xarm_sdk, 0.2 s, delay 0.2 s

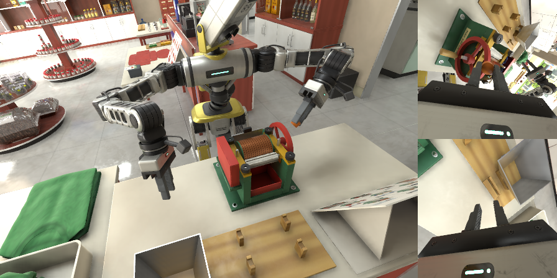R 573 -249 218, 31 2 -95, 91 -28 29, 28. L 423 190 252, 28 -63 -73, 40 -61 68, 25. Base. Camera 932 -148 661, -77 6 -63, 16 98 -11
right.set_servo_cartesian([573.3, -249.0, 218.2, 162.8, -5.9, 74.6])
right.set_gripper_position(214)
left.set_servo_cartesian([423.5, 189.8, 251.8, 136.9, 4.6, 29.0])
left.set_gripper_position(193)
base.move(0.0, 0.0, 0.0)

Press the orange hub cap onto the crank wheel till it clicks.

right.set_servo_cartesian([639.2, -259.3, 184.6, 160.5, 4.7, 86.5])
left.set_servo_cartesian([404.5, 217.8, 217.4, 121.5, 12.3, 27.2])
left.set_gripper_position(2)
